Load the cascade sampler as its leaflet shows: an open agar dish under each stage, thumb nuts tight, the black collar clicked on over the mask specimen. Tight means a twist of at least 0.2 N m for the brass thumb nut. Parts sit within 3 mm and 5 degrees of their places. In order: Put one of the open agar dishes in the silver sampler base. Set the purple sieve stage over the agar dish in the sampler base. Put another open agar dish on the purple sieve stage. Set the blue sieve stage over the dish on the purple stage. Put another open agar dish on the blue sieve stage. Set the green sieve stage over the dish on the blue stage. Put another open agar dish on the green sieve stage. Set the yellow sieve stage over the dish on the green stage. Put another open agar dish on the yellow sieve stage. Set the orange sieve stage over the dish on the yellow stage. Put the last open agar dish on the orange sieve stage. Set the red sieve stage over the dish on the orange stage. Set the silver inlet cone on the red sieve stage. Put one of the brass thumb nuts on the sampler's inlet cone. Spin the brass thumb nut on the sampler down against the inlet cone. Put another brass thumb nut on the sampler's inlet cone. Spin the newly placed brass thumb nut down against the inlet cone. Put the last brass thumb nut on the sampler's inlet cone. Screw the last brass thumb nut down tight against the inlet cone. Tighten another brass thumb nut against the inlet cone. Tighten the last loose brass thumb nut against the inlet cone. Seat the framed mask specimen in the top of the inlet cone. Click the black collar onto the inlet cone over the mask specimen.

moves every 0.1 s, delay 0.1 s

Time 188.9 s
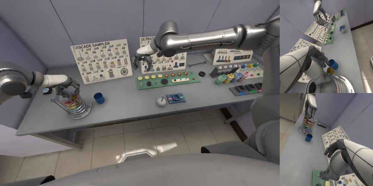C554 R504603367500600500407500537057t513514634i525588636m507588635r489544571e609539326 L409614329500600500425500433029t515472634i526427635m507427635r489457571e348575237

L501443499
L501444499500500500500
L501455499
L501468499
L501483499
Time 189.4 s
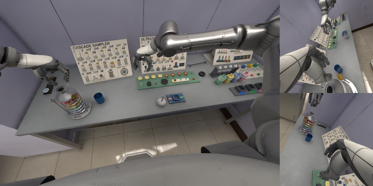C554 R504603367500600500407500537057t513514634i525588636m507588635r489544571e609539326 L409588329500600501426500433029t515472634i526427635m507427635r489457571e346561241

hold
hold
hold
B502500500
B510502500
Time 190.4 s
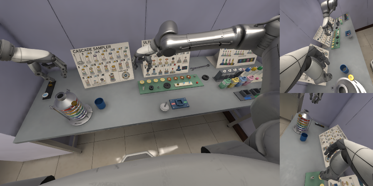C554 R504604368500600500407500537057t513514634i525588636m507588635r489544571e610540324 L409584330500600500426500433029t515472634i526427635m507427635r489457571e347559241

B550510500
B548509500
B545508499
B539507499
B530506500
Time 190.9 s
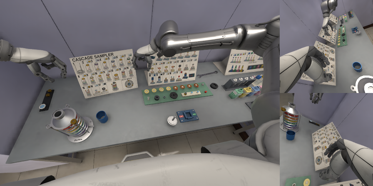C554 R504603366500600500407500537057t513514634i525588636m507588635r489544571e610539323 L409584329500600500426500433029t515472634i526427635m507427635r489457571e347558239

B520504500
B510502500
hold
hold
hold
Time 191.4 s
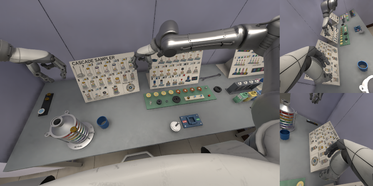C554 R504603366500600500407500537057t513514634i525588636m507588635r489544571e610539325 L409583329500600500425500433029t515472634i526427635m507427635r489457571e346558241

hold
hold
hold
hold
hold
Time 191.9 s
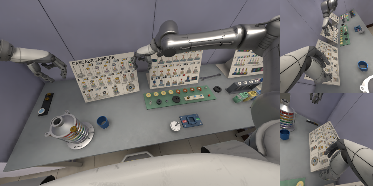C554 R504604367500600500407500537057t513514634i525588636m507588635r489544571e610539326 L409584329500600500426500433029t515472634i526427635m507427635r489457571e346559242

hold
hold
L492504503500495500500t500503500i500497500m500497500
L483510506500490500500t499506500i500494500m500494500
L475514509500486500500t499509500i500491500m500491500
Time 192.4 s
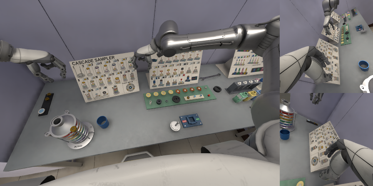C554 R504603367500600500407500537057t513514634i525588636m507588635r489544571e609539326 L407585330500600500429500430032t515473634i526425635m507425635r489457571e346559241

L470516511500483500500t498510500i500490500m500490500
L468518512500482500500t498510499i500490500m500490500
L468519512501482501500
L468519512501482501500
L468519513500482501500t500501500
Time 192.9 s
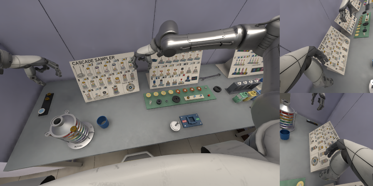C554 R504603367500600500407500537057t513514634i525588636m507588635r489544571e610539326 L390595337501600500454500411059t512487634i526411635m507411635r489457571e345561236

L468518513500482501500
L469518512501482501500
L469519512501481501500
L468518513501481501500
L468518513500482501500
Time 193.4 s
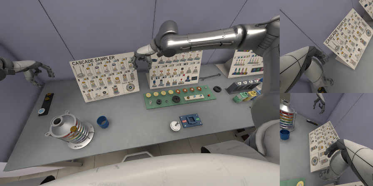C554 R504603367500600500407500537057t513514634i525588636m507588635r489544571e610539326 L373605345501600500486500401060t512487634i526411635m507411635r489457571e346566235

L469519513500482501500
L469518513501481501500
L469518513501481501500
L469518512500482501500
L468518512500482501500
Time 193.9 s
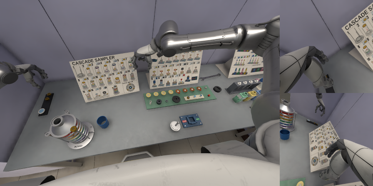C554 R504603367500600500407500537057t513514634i525588636m507588635r489544571e610539326 L357614351501600500516500401060t512487634i526411635m507411635r489457571e349575239

L468518513501482502500
L469518514501482502500
L470519513500481501500
L470520512500481501500
L473524511501482501500
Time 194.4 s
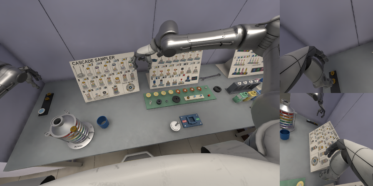C554 R504603367500600500407500537057t513514634i525588636m507588635r489544571e610539326 L338626359501600499551499414060t512487634i526411635m507411635r489457571e353583247

L476527511501482501500
L480531509500482502500
L484533508500481502500
L489536505501481501500
L493536503501483501500
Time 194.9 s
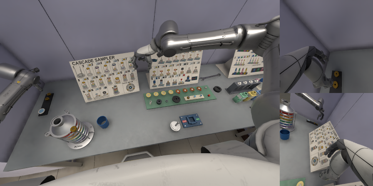C554 R504603367500600500407500537057t513514634i525588636m507588635r489544571e610539326 L326642364501600499576499435060t512487634i526411635m507411635r489457571e361592258

L497532501500488501500
L500524501500494502500
L502512500
L502504499500499501500
hold
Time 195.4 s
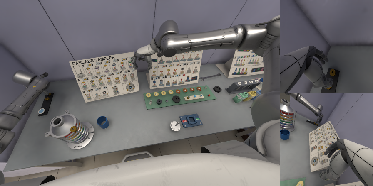C554 R504603366500600500407500537057t513514634i525588636m507588635r489544571e610539326 L324656365500600500585500447060t512487634i526411635m507411635r489457571e368599264

hold
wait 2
L502497499
hold
hold
L500498499
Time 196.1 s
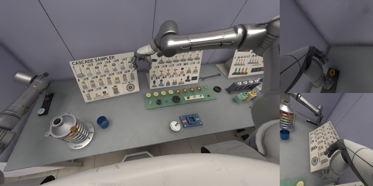C554 R504603367500600500407500537057t513514634i525588636m507588635r489544571e610539326 L324655365500600500585500448060t512487634i526411635m507411635r489457571e368599264

hold
hold
L501504499501500500500t501496500i500504500m500503500
L501511499t501493500i500507500m500507500
L501517499t502490500i500510500m500510500
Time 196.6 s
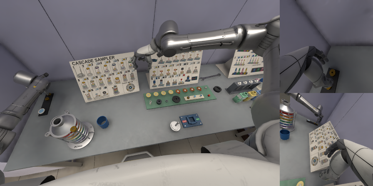C554 R504603367500600500407500537057t513514634i525588636m507588635r489544571e610539326 L324657365500600500585500448056t513485634i526413635m507412635r489457571e368600265

L501518499t502489500i500511500m500511500
L501515499t502490500i500511500m500511500
L501509499t501491500i500511500m500511500
L501504499t501492501i500505500m500505500
Lt500498500i500505500m500505500
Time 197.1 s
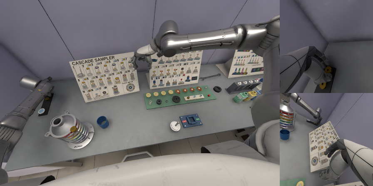C554 R504603367500600500407500537057t513514634i525588636m507588635r489544571e610539326 L324665365500600500585500448025t515471634i526430636m507430635r489457571e371602266

Lt500497500
Lt500496498i499503499m500503499
Lt501484495i499508497m500507497r500499497
Lt502476492i498512496m499510495r500500497
Lt502477492i498513496m499510496r500500497
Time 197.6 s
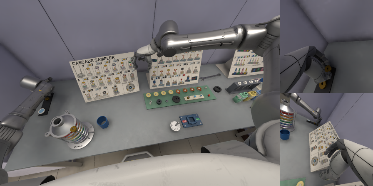C554 R504603367500600500407500537057t513514634i525588636m507588635r489544571e610539326 L324665365500600500585500448017t516466633i526432635m507434634r489456569e371603266

Lt502477492r500500497
L501496499t501480493r500500497
L501486499t501482494m500507497r500500497e495493501
L501474499500501500500t501484495i498511497m500506498r500499497
L502466498500506500500t500486496i499509498m500505498r500499497
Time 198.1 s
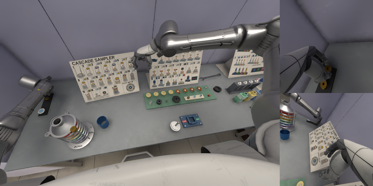C554 R504603366500600500407500537057t513514634i525588636m507588635r489544571e610539326 L324663365500600500585500448015t516465633i526432635m506435634r489456565e370602265

L503462498500511499500t500488497i499508498m500504499r500499497
L504462496500515499500t500490497i499507497m500503498
L506463494500518500500t499492498i499506498m501502499r500499498
L509465492500519500500t499494498i499504498m501501499
L512466491500520499500t499493498i499506498m500502499r500498499
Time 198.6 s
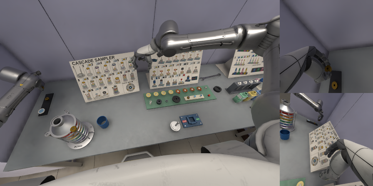C554 R504603367500600500407500537057t513514634i525588636m507588635r489544571e610539326 L326643364499600501570501429017t516466634i526432635m507434634r489455561e361594258

L516469488500520499500t499491497m500503499
L519471486500519499500t500487496i499508498m500505498e485478480
L523475484500519499500t500484495i498509497m500506498
L525477483500520499500t500483495i498510497m499507498
L526481481499520499500t500483495
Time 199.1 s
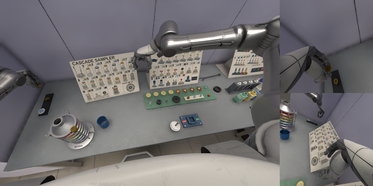C554 R504604367500600500407500537057t513514634i525588636m507588635r489544571e610540326 L335629357500600501541501409016t516466633i526432635m507435634r489453560e353583246

L527484480499519499500t500484495
L527485480500519499500t500485496m500505498
L528486480500519499500t499487497i499509498m500504498
L528486480500520499500t499488497i499508498
L528486480500520499500t499490497i499506499m500503499
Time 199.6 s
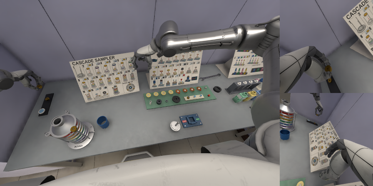C554 R504604367500600500407500537057t513514634i525588636m507588635r489544571e610540326 L349621347500600500507500400016t516466634i526433635m506435635r489453560e348574234

L528486480499519499500t498493498i499505499m500501500
L528486480499519499500t498495499i499504499
L528486480500520499500t498497499i499503499m500500499r500501501
L528485480500520499500t498498499r500501503
L528486480499519499500t498498499i500502499m501499500r500502504
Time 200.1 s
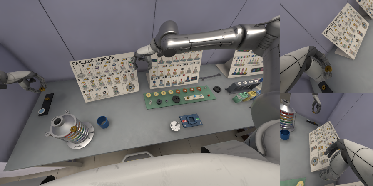C554 R504604367500600500407500537057t513514634i525588636m507588635r489544571e610540326 L364615337500600500471500404018t516467634i526432636m506434635r489454561e345563226

L528486480499519499500t499496499i500503499r500501504
L528486480500519499500t499492498i499505499m500502500r500501502
L528486480500519499500t499487497i499507498m499505498r500500499
L528486480499520499500t499488497r500499497
L528486480499520499500t499489497i499508498m500505498
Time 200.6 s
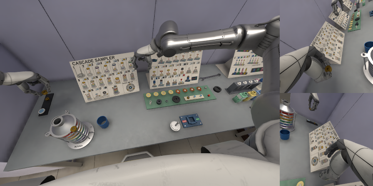C554 R504604367500600500407500537057t513514634i525588636m507588635r489544571e610540326 L378608327500600500440500420017t516466634i526432636m506434635r489455564e345555222

L528486480499519499500t499491497i499506498m500503499r500499498
L529486480500519499500t499492498r500499498
L528486480500519499500t498494499i499505499m500502500
L528486480499520500500t498494499i499505499r499500500
L528486480499520500500t498493498r500501501
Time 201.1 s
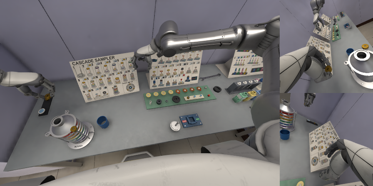C554 R504604367500600500407500537057t513514634i525588636m507588635r489544571e609540326 L392601317500600500416500446017t516467634i526433636m507435635r489453560e344552222

L528489480499519499500t498494499i499504499m500501500
L527498481499519499500t498496499i499503499m500500499r500501502
L524508484500518499500t499497499r500501503
L515517490500513499500t499497499i500502499r500501504
L507520495500508499500t499497499m500499500
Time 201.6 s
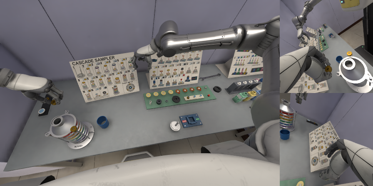C554 R504604367500600500407500537057t513514634i525588636m507588635r489544571e609540326 L405601308500600500403500477018t515468634i526433636m507434634r489455564e344555226

L503513498t499496499m500500501r500501503
Lt499493498i499504499m500501500r500500501
Lt500492498i499505499m500504499r500499498
Lt499492498m500503499r500499497
Lt499493498r500499497
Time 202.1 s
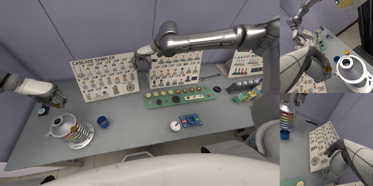C554 R504604367500600500407500537057t513514634i525588636m507588635r489544571e609540326 L406605307501600500402501482017t516467634i526432636m507434635r489455565e345560227

Lt499494499
Lt499495499i499504499m500501500
Lt499496499
L500499498t499496499i499503499r500501501
Lt499497499m500500499r500501502
